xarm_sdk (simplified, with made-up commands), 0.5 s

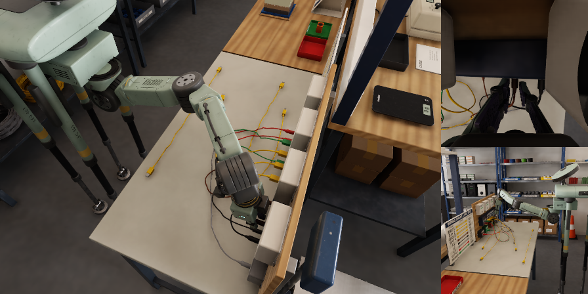R 857 -244 971, 21 11 -97, 2 -99 -11, 18. Base. Camera 882 -548 1664, -23 56 -79, 92 38 0
arm.set_servo_cartesian([856.5, -244.2, 970.9, -173.6, -12.3, -0.4])
arm.set_gripper_position(130)
base.move(0.0, 0.0, 0.0)

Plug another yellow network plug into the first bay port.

arm.set_servo_cartesian([852.4, -244.0, 973.8, -173.8, -12.4, 0.7])
arm.set_gripper_position(169)
base.move(-0.1, 0.0, 0.0)
